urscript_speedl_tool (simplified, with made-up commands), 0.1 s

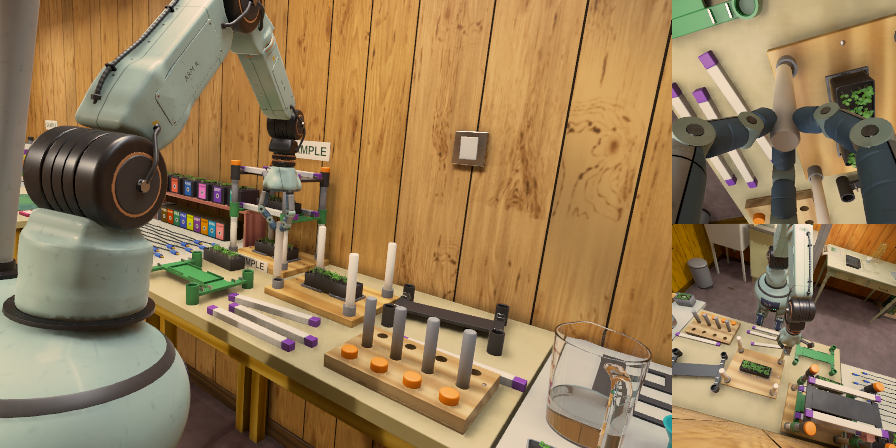R -126 216 1034, -1 100 0, 99 1 12, 14, tips 0 -14 145, 13 8 145, -13 7 145. Base. Camera 401, 1 19 98, 100 -8 0

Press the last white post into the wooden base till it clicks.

speedl(in_tool([0.000, 0.000, 0.000, 0.00, 0.00, 0.00]), a=5)
rq_move(223)
set_thumb([0.000, 0.000, 0.000])
set_index([0.000, 0.000, 0.000])
set_middle([0.000, 0.000, 0.000])
set_base([0.000, 0.000, 0.00])
